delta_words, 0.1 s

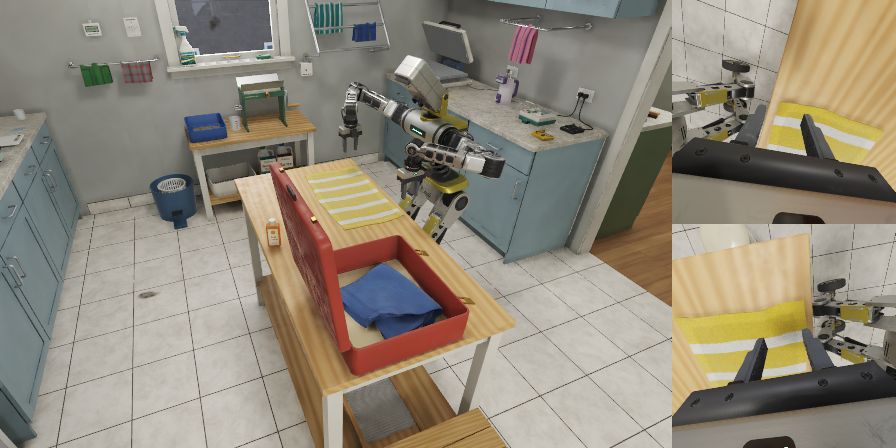R 67 845 1947, 0 100 0, 90 0 44, 50. L 300 846 1476, 0 100 0, -90 0 -44, 50. Base. Camera 1818, 0 56 83, 100 1 0

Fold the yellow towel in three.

R near 1 L right 0 tipaway 0 B500500554
